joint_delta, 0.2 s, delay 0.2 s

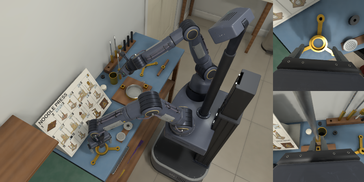R joints -48 40 -9 92 -58 41 78, 543 67 961, 66 0 -75, 0 -100 0, 14. L joints 24 24 -17 89 -10 56 -64, 400 507 850, 0 0 -100, -49 -87 0, 100. Torso joints 428. Base. Camera -28 857 2077, 29 -51 -81, -87 -48 -1

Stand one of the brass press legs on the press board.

R374506497570488540642487
